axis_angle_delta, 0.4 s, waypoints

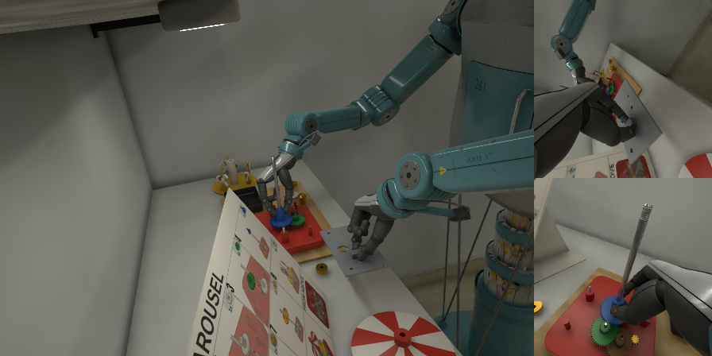R 583 -77 881, -6 47 -88, 99 12 0, 6, tips 15 32 124, 15 63 125, 7 44 71. L 457 143 902, 37 5 -93, -12 99 0, 3, tips 15 -33 124, 16 -58 125, 6 -45 63. Base. Camera 624 678 1338, -3 -90 -44, -99 9 -13

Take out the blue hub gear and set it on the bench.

right position: 0.0 0.0 1.6; gripper: 0.0; thumb: 0.1 0.9 -0.2; index: 0.1 -0.8 -0.2; middle: 0.0 0.0 -0.4
left position: 0.0 0.0 0.0; gripper: 0.0; thumb: 0.1 -0.6 -0.1; index: 0.1 0.6 -0.2; middle: 0.0 0.1 0.1
base: 0.0 0.0 0.0
